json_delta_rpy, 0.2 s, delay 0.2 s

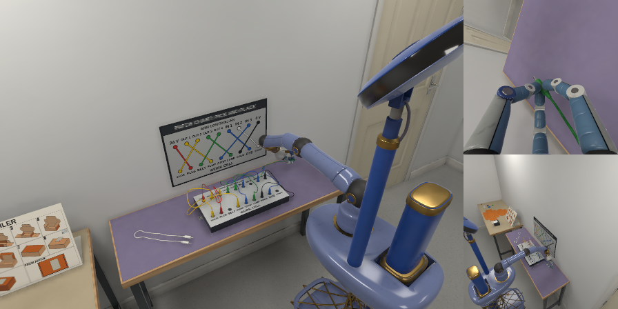R 652 -223 71, -18 -69 -70, 18 68 -71, 7, tips 0 -8 145, 12 5 146, -11 5 146. Base. Camera -402 878 1157, 69 -44 -57, -57 -82 -6

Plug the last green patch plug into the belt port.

{"arm": {"position": {"x": 5.1, "y": 18.6, "z": 36.9}, "rotation": {"roll": 0.4, "pitch": -1.2, "yaw": -0.5}, "grip": 0.00}}
